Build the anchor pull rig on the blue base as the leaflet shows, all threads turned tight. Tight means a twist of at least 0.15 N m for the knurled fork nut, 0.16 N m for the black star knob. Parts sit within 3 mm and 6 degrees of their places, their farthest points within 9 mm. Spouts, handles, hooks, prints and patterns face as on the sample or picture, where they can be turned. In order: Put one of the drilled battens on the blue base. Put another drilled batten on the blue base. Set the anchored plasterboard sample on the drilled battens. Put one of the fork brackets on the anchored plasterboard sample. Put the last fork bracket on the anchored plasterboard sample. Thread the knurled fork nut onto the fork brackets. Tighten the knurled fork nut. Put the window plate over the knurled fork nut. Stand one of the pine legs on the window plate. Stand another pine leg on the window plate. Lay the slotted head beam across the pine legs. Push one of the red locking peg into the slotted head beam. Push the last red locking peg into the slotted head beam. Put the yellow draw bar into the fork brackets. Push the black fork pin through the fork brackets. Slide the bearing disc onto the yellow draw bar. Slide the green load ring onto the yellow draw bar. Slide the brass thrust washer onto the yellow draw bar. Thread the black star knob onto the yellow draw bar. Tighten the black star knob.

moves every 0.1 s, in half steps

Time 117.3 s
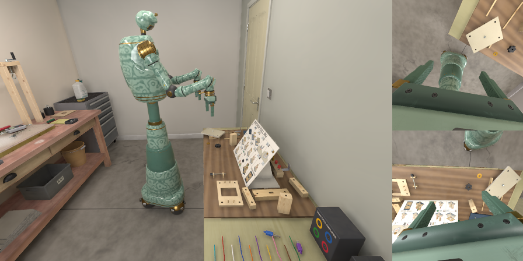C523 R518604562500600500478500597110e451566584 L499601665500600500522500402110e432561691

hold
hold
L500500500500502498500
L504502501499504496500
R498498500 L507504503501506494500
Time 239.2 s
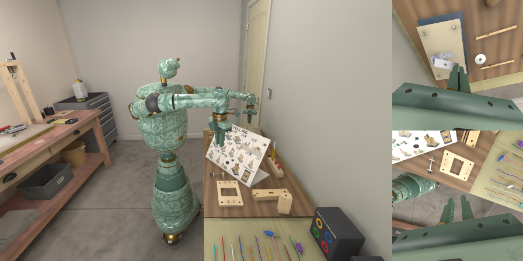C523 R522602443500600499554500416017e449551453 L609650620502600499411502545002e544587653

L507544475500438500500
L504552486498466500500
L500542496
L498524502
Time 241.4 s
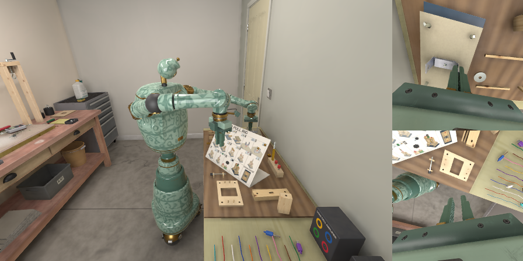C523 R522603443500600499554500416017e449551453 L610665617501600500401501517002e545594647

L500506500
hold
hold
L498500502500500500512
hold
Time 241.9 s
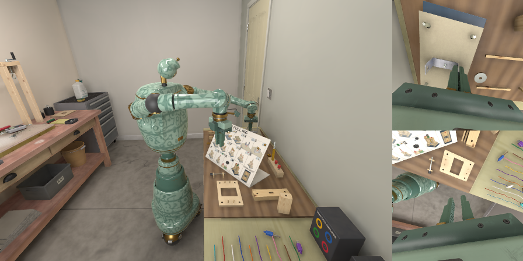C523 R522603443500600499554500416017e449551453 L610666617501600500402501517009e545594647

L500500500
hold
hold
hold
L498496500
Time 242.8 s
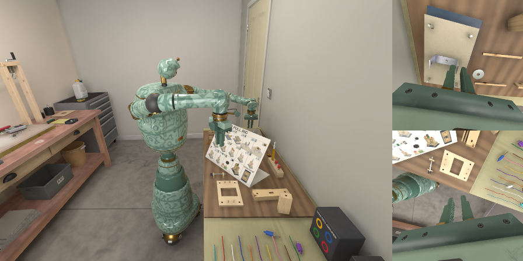C523 R522603443500600499554500416017e449551453 L609657617501600500402501517014e545591649

L477406491
L467392488
L461386487
L462384485
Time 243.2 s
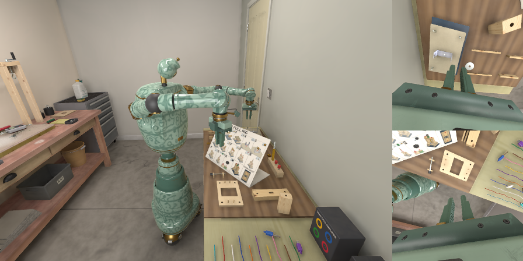C523 R522603443500600499554500416017e449551453 L603635614502600500402502517014e543582656

L462384485
L462386485
L465392486
L469404488
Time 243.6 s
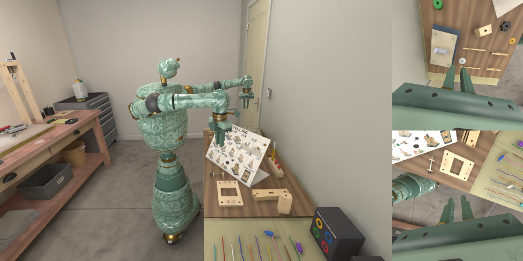C523 R522603443500600499554500416017e449551453 L595610611502600500401502517014e542574658

L475428491
L483454492
L493478495
L498494500
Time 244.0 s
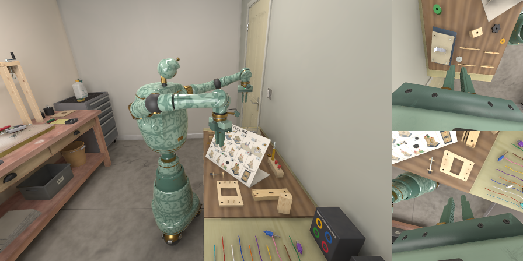C523 R522603443500600499554500416017e449551453 L591599610502600500402502517014e542570657

hold
hold
hold
R500506500 L498504500
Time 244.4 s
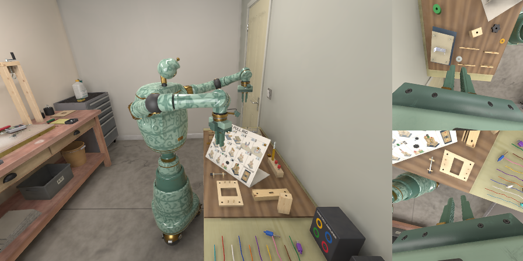C523 R522603443500600499554500416017e449551453 L591599610501600501402501517014e542569657

R500516500e500514496 L500514500e500510500
R500526500e501526494 L500526500e502522500
R500536500e501536492 L500536500e504538500
R500542500e501542490 L502542500e506548499
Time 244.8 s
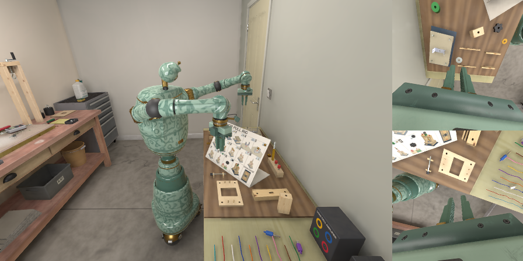C523 R522610443500600499554500416017e449556452 L591606610501600501402501517014e542575657

R500548500e499544488 L500548498500500500500e506552501
R498556500e500550486 L498556500e506554501
R498554500e502548486 L498552500e506552503
R500544500502500500500e501544488 L500544500e506548501
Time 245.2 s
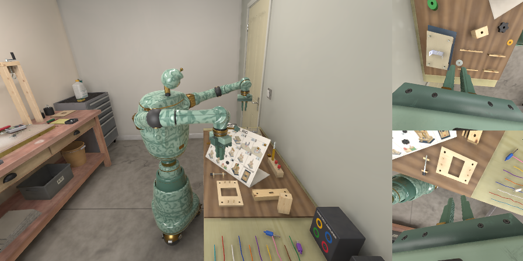C523 R522622443500600500554500416017e449567448 L591618609501600501402501517014e543587658

R500544500e502544486 L500544500e506548501
R500542502e502542486 L498542500e506546501
R500536502e501538488 L498536500e506540501
R498536500e501540488 L500538502e506542499
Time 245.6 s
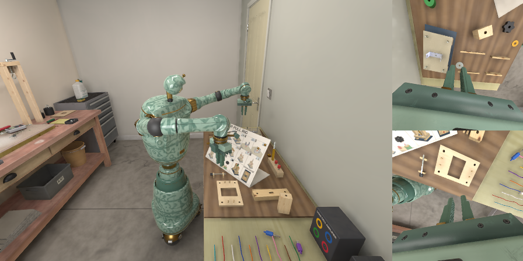C523 R522631443500600500554500416017e449576445 L592627609501600501401501517014e544597658

R498544500500500502500e502546486 L500544502e506548501
R500546500e502546484 L498544500502500502500e506550501
R500540500e500540486 L498538500e506544499
R498532500e499534488 L500534500500500500500e504538500
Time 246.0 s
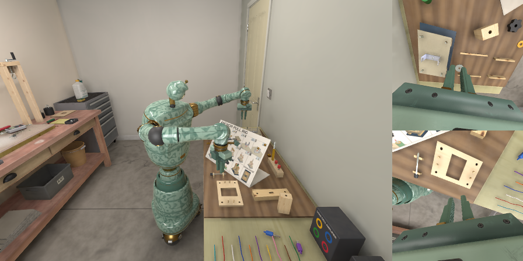C523 R522640443499600500554501416017e450586442 L592636609500600502401500517014e546607658

R498528502e499530490 L498528500e501534504
R498532502e499534488 L498532502e504536502
R498538500e500540486 L500538500e504542502
R500538500e500542484 L500538500e506546501
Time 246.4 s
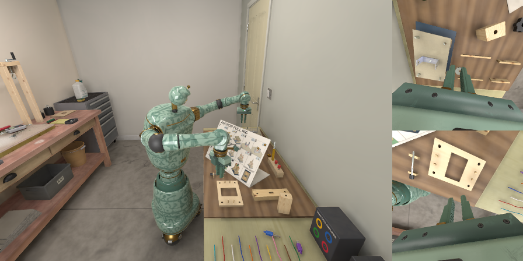C523 R522648443499600500554501416017e449594439 L592643609501600501401500517014e546616659

R500538502e500542484 L498538502e504548502
R498538502e500544484 L498540502e504548502
R498532502e498542484 L498534502e504546500
R498524502500500498500e498536486 L498526500e504542500
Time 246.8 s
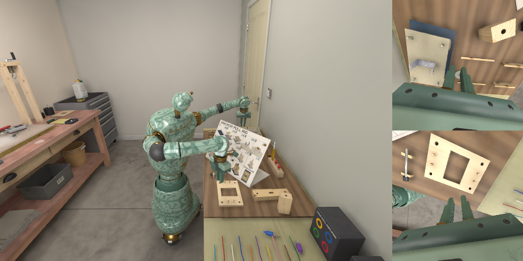C523 R522657443499600500554500416017e450603436 L591653610501600501401501517014e548626659

R498514502e497524490 L498516502498500498500e504530500
R496506501498500500500e499510496
L496498501
R498498502
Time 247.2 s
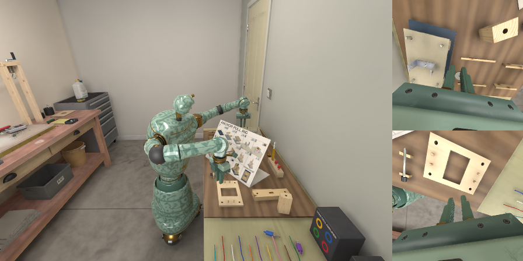C523 R522657443500600499554499416017e449606435 L591654610502600500402502517014e548630659

hold
hold
L508506483500500500528
L519510462500502500500
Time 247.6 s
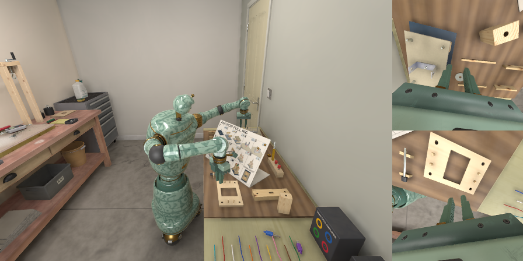C523 R521657443500600499554499416017e449606435 L592654607502600500402502517041e549630658

L530516437500504502500e540494455
L541520416500504500500e548486437
L546520403500504500500e552484424
L549522395500506500500e551492412
